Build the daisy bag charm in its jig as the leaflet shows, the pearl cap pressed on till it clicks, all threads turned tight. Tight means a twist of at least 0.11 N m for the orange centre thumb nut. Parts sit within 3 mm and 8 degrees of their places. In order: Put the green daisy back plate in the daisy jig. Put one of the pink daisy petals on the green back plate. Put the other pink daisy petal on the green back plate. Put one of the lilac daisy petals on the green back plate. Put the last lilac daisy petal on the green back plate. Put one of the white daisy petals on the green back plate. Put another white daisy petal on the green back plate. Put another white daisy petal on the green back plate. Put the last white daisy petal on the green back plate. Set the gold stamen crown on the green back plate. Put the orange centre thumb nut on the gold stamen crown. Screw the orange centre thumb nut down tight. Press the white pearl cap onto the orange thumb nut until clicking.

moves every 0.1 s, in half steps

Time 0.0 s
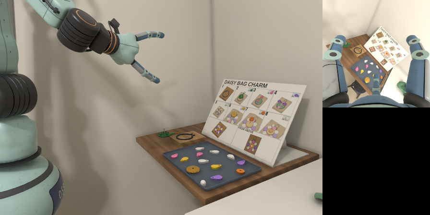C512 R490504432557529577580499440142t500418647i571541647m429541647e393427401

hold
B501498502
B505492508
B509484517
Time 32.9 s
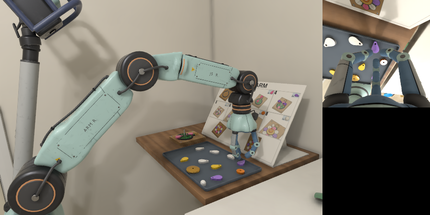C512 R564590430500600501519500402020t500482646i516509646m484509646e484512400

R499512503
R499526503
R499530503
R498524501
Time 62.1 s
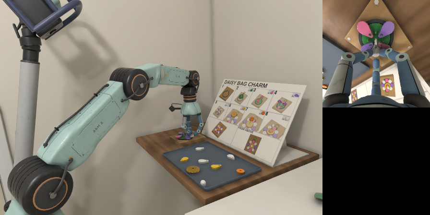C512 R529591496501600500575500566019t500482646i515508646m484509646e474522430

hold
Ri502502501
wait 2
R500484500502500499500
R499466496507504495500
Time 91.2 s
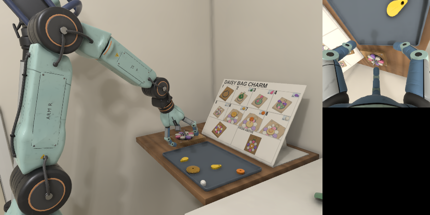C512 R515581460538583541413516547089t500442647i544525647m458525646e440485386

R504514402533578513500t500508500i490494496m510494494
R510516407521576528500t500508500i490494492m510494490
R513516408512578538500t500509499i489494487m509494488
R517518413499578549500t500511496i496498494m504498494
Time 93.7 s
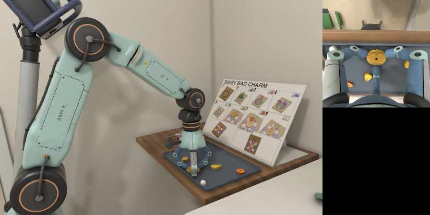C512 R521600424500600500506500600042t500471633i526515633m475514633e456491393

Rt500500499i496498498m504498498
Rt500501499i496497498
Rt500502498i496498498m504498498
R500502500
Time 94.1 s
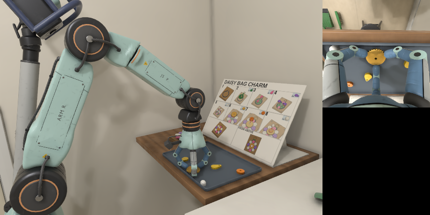C512 R521600424500600500506500600041t500470632i524514632m476514632e456491393

Rt500502499
Ri497498499
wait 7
Rt500501500i498499500m502499500
Rt500499500i499500500m501500500
R500494500i501501500m499501500
R500478500
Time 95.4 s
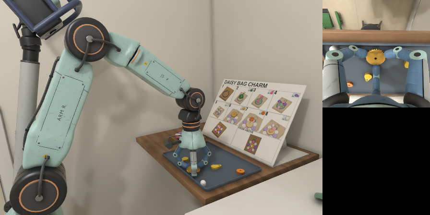C512 R521600424500600500506500600041t500469632i524514632m476514632e455491393

R500468500t500501500i503501500m497502500
R500468500t500501500m497502500
R500478500t500500501i502501501m497501501
R500488500m498501501
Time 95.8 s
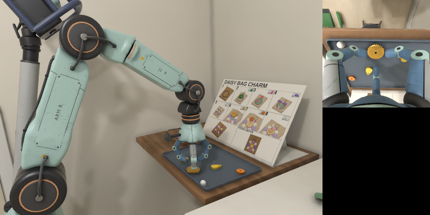C512 R521594424500600500506500600045t500470632i527515632m473515632e453489391

Rt500499501
Rt500499500
hold
hold
R502514499
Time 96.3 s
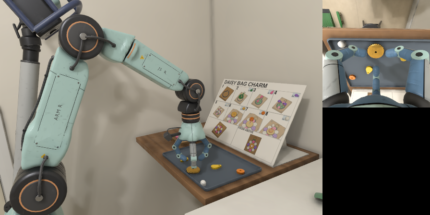C512 R521593424500600500506500600047t500468633i527516633m472516633e453489391

R501528497
R499534498
R499530498
R500516500
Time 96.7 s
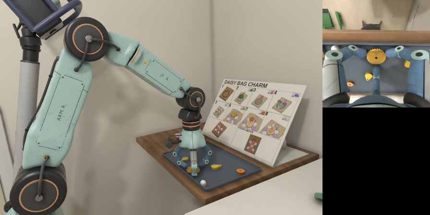C512 R521600424500600500506500600047t500468633i527516633m472516633e455491392

hold
hold
Rt500504500i496497500m504498500
hold
Ri496498500m505497500
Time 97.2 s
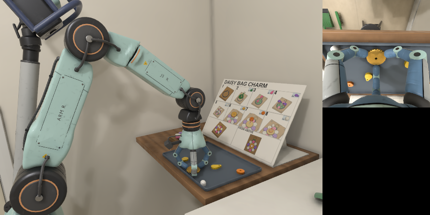C512 R521600424500600500506500600041t500471633i524514633m475514633e455491392

Ri500501500m504497500
Rt500502500i499500500m501500500
Rt500504498i496498498m503498498
Ri496497498m503499498
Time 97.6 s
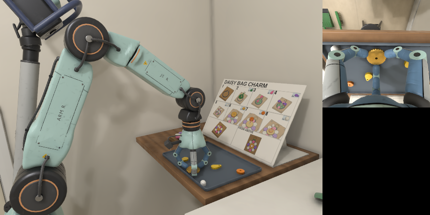C512 R521600424500600500506500600040t500472633i524515633m476514633e455491392

hold
Ri496496498
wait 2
R500490500
R500476500
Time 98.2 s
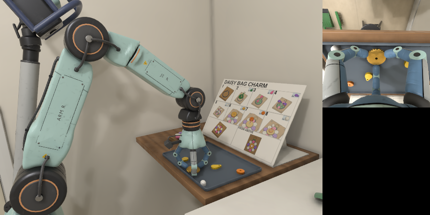C512 R521599424500600500506500600040t500472633i524514633m476514633e455490392

R500456500
R501442508500496500500
R499442539500478500500m504498498
R501450572500458500500
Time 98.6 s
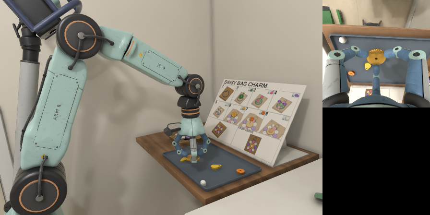C512 R521588427500600500499500600039t500472633i524514633m476514633e452489391

R501472600498444501500i496497498m505498498
R500492615500434500500t500504499i495497498
R500500621501430502500
R500500621501432502500
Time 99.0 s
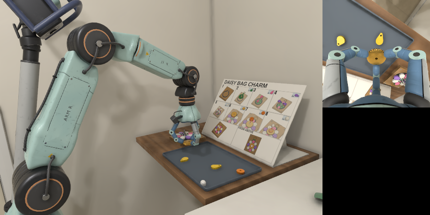C512 R521584451500600499454501589039t500472633i524514633m476514633e458493400

R500500621502432499500i495497497
R500500620502432499500m506498497
R500500615503434501500
R501502606503440501500
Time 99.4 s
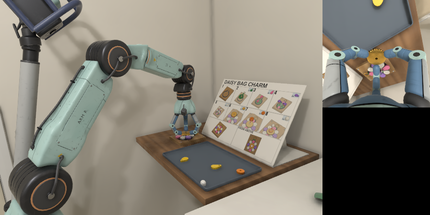C512 R520584476500600499416500555039t500473633i524514633m476514633e465503414

R500500592502446499500
R499500577500454500500
R500502564500464500500
R502508551502472499500
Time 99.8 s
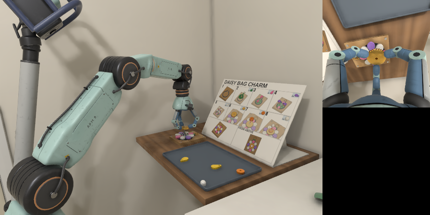C512 R520584494500600499403500522039t500473633i524514633m476514633e468514426

R499510532502480499500
R500512517502490499500
R501508508502496499500
hold
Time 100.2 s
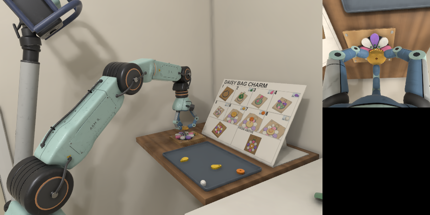C512 R520586499500600500401500512039t500473633i524514633m476514633e469517429

hold
hold
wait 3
R500502500
R503506501
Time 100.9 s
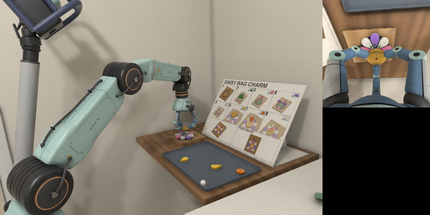C512 R520586499500600500401500512039t500473633i524514633m476514633e469517429

R503510503
R503512503
R503512501
R500510500
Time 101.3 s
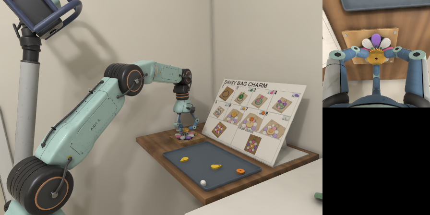C512 R521589500500600500401500512039t500473633i524514633m476514633e470519430

R500510500
R500510500
R500512500
R500512500
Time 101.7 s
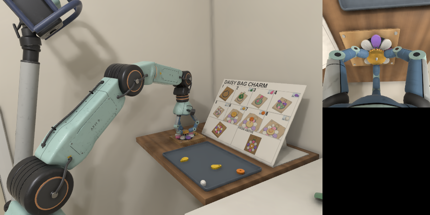C512 R521591500500600500401500512039t500473633i524514633m476514633e470519430

R500512500
R500512500i494498497
R500510500
R500508500
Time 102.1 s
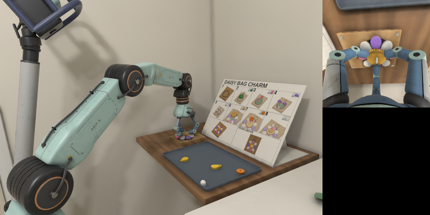C512 R521593500500600500401500512039t500473633i524514633m476514633e470519430

R500506500
R500500500
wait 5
Ri495497498m505498498
Rt500502499i498499499m502499499
Rt500499500i501500500m499500500
Rt500497500i502501500m498501500
Rt500496500i504502500m496502500
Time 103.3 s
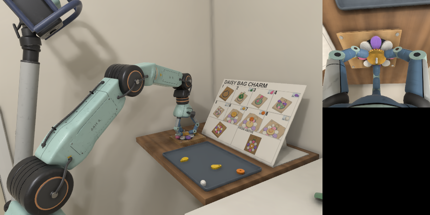C512 R521593500500600500401500512041t500472633i524515632m476515632e470519430

Rt500496500i503502500
Ri502501500m498501500
Rm499500500
hold
hold
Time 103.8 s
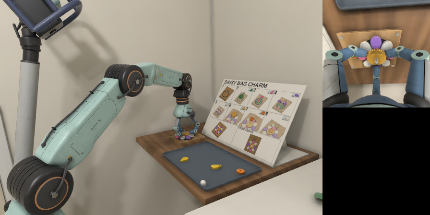C512 R521593500500600500401500512048t500468633i527516633m473516633e470519430

R499484498502500499500
R502468493507500495500t500506500i496497500m504497500
R512456468520498486500t500510500
R522456438534496477500i496497500m504497500
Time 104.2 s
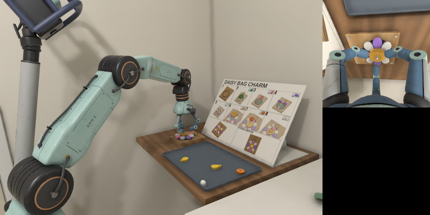C512 R523587495507599511401506512038t500475633i524514633m476514633e468512424

R530468410542496465500i496498500m504498500
R535488393542496457500i496498500m504498500
R535500387534496453500t500500499i498499499m502499499
R537502388523498453500t500502498i496498498m504498498
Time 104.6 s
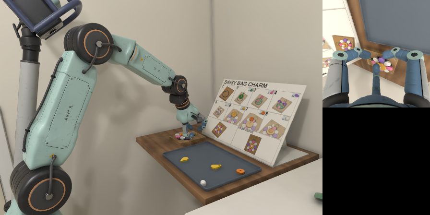C512 R531584473536585538407533514031t500478632i521512632m479512632e455492399

R541504391508500463500t500499499i499499499m502499499
R543508397493502475500t500501499i496498499m504498499
R545508398485504482500t500499501i500500501m500500501
R546508395481502488500t500502499i497498499m502499499
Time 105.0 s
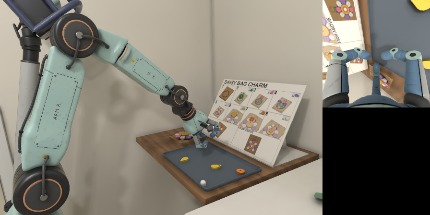C512 R541584451551579534414550513027t500478632i518511631m482511631e449488391

R548508395475502501500t500499501i501501501m499501501
R552510398469502514500
R555512401464500530500
R554512405464500546500m499500501
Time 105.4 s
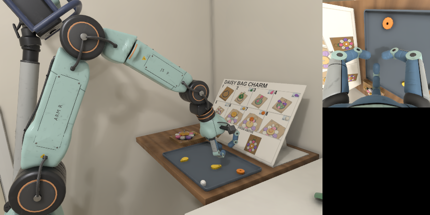C512 R552587429539591516408539503028t500477632i519511632m481511632e454490391

R550516417469500554500
R541520433476498556500
R527524458483498547500
R516524479490500531500
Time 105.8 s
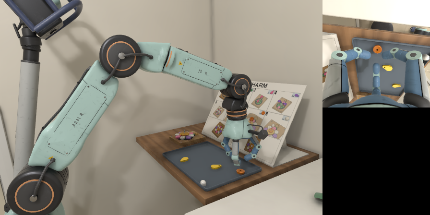C512 R558590417507600502400507497028t500477632i519511632m481511633e475502394

R506516493496500517500
hold
R502502499
hold
hold
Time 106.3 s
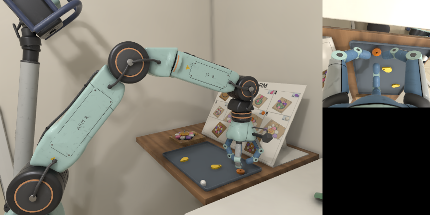C512 R559593416500600500400500497028t500477632i519511632m481511633e480506395

hold
R498506501500510500500
R499514503500522500500
R499520503500530500500
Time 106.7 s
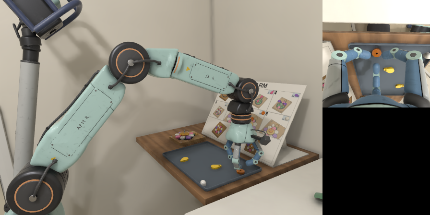C512 R559595417500600500400500508028t500477632i519511632m481511633e480506395

R499524503500532500500
R499526503500524500500
R500524500500512500500
R500514500
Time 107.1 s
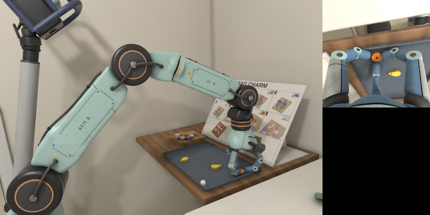C512 R559600417500600500403500522028t500478632i519511632m481511633e481507396

hold
R500502500
Rt500505500i497498500m504498500
hold
Ri496498501m504498500
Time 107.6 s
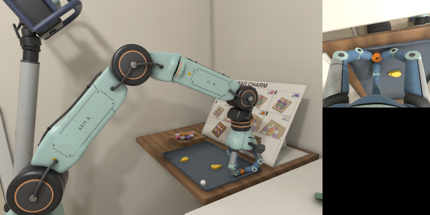C512 R559600417500600500403500522023t500481632i517510632m483510633e481507396

Rt500503501i496498501m504497500
Rt500498500i501500500m504497500
Rt500500499i499499499m502499499
Rt500502498i496497497m504498497
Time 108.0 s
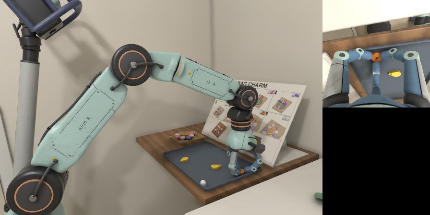C512 R559600417500600500402500522020t500481632i517510633m485508633e481507396

Ri494497497m504498496
Ri495498497m503499497
Ri496498498
Rm504499498
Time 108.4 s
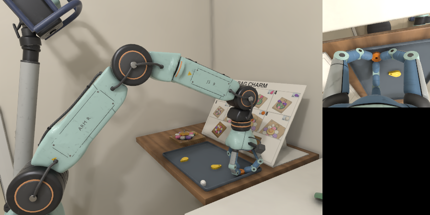C512 R559600417500600500402500522019t500482632i516509632m485508632e481507396

hold
Ri496497498m504498498
R500500500
R500492500t500503498
R500480500
R500462500i497498498m503499498
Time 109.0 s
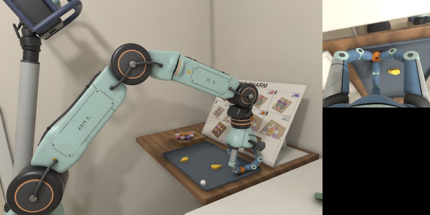C512 R559598417500600500402500522019t500482632i516509632m485508632e481507395

R500448504500498500500
R490440525500492500500t500502499m503499499
R478444551500484500500
R465466577498476501500
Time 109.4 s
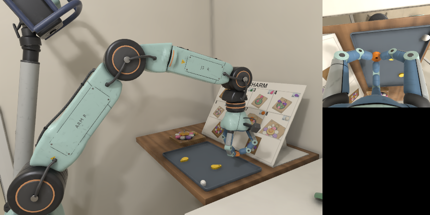C512 R557586422500600500401500516019t500482632i516509632m485508632e477504396

R458486594500470500500
R455496604501466502500
R454498605501466502500
R454500605500466500500
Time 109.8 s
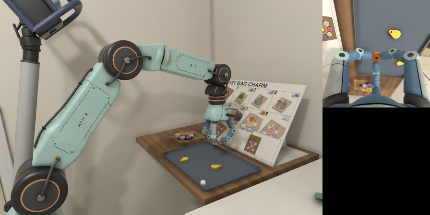C512 R545584446500600499401500489019t500482632i516509632m486508632e473504403

R454500605500466500500
R454500605503466501500
R453500603503466501500
R453500603500466500500
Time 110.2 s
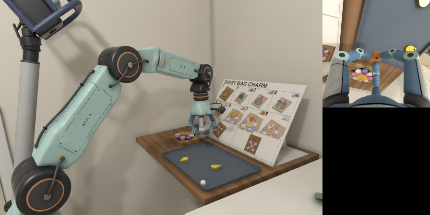C512 R535584468500600499407499464019t500482632i516509632m486508632e471506412

R455500602500468500500t500503498i497497498
R460500594503470501500m502498498
R463500584503472501500
R467500572501476502500
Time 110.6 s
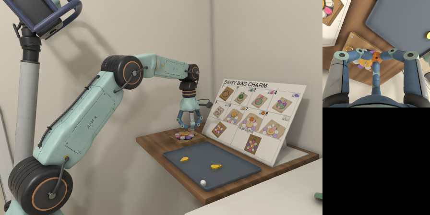C512 R526584488500600499417499444019t500482632i516509632m485508632e470512422

R471502564500480500500
R476504551502484499500
R482506539502486499500
R488508526
